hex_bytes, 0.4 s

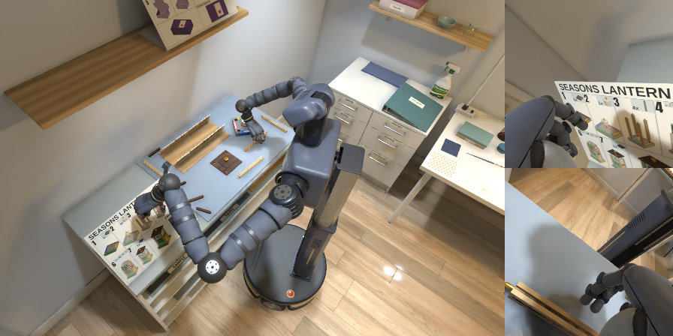R 82 1375 1265, 0 100 0, 77 0 -64, 45, tips 15 17 125, 24 77 126, 7 76 125, -10 40 66, -21 39 59. L -348 1096 614, 0 100 0, 99 0 12, 54, tips 15 1 124, 15 -94 125, 6 -43 75, -10 -40 66, -21 -39 60. Base. Camera 1415, 3 79 61, 100 -4 0

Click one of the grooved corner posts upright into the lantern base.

8037FA8A0800800800B2A80284480080078E8008007AC800800800800800800800800800800800800800700800800800800800800800800800800800800800800800800800800
